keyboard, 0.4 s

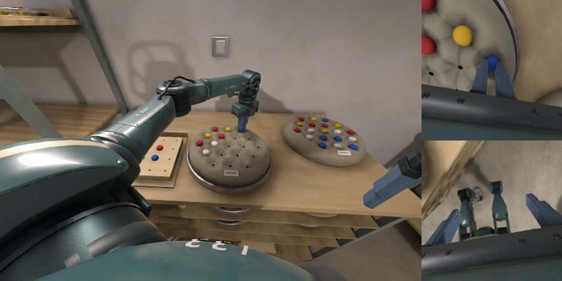R 288 199 68, 0 100 0, 80 0 -59, 110. L 146 372 544, 0 100 0, 86 0 51, 14. Base. Head 36 40. Camera 471, 0 64 77, 100 0 0

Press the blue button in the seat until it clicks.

L> f21
